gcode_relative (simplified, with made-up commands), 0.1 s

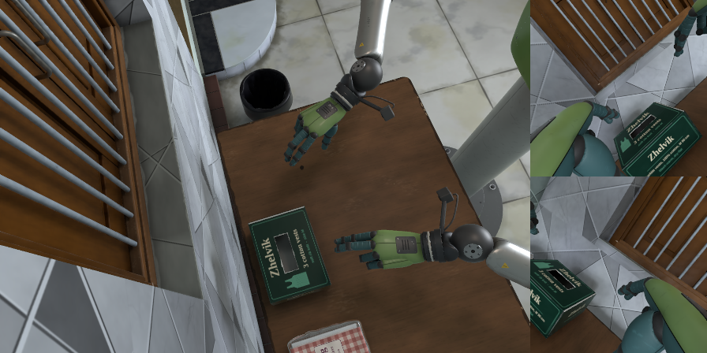R 597 4 182, 42 29 -86, 80 33 50, 96, tips 15 -13 123, 24 106 124, 7 106 126, -10 40 66, -21 39 60. L 541 255 180, 51 -11 -85, -83 18 -53, 96, tips 15 12 123, 24 -106 124, 6 -106 126, -10 -40 66, -21 -39 60. Camera 701 389 1099, 1 -36 -93, -97 21 -9

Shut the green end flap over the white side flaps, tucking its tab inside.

M2
